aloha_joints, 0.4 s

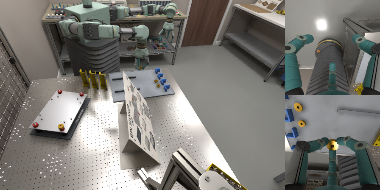R joints 106 15 -106 80 -103 97 7, 551 -50 157, 1 0 -100, -90 -43 -1, 21, tips 0 -18 146, 16 9 146, -17 10 146. L joints 90 63 -75 92 -139 132 -32, 487 425 178, 0 0 -100, 97 -23 0, 94, tips 0 55 146, 47 -27 147, -47 -27 147. Torso joints 313. Base. Camera 1067 -810 767, -39 61 -69, 81 58 6
[1.572, 1.096, -1.309, 1.612, -2.418, 2.311, -0.563, 0.66, 0.000, 0.055, 0.146, 0.047, -0.027, 0.147, -0.047, -0.027, 0.147, 1.849, 0.261, -1.850, 1.402, -1.790, 1.694, 0.126, 0.15, 0.000, -0.018, 0.146, 0.016, 0.009, 0.146, -0.017, 0.010, 0.146, 0.313, 0.000, 0.000, 0.000]

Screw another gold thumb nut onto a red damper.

[1.571, 1.097, -1.309, 1.611, -2.418, 2.310, -0.565, 0.66, 0.000, 0.055, 0.146, 0.048, -0.028, 0.147, -0.047, -0.027, 0.146, 1.964, 0.522, -1.910, 1.543, -1.763, 1.740, -0.280, 0.05, 0.000, -0.006, 0.140, 0.001, 0.000, 0.138, -0.001, 0.000, 0.137, 0.313, 0.000, 0.000, 0.000]
